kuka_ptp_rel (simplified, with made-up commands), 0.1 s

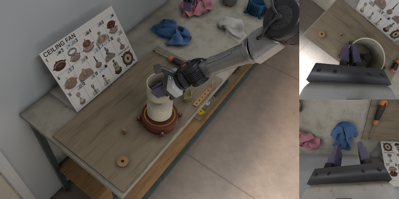R joints -39 11 -48 133 -22 -98 84, 60 -56 248, 0 0 -100, 67 74 0, 45. L joints 26 79 -82 107 -43 -13 -71, 375 417 253, 66 -31 -69, -44 -90 -1, 7. Torso joints 670. Base. Camera 615 1105 1105, -19 -60 -78, -96 30 0

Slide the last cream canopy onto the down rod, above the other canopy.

L: PTP_REL {A1 -0.86, A2 -1.45, A3 0.18, A4 -2.02, A5 -4.29, A6 -0.01, A7 3.79}
L: GRIP(0.0)
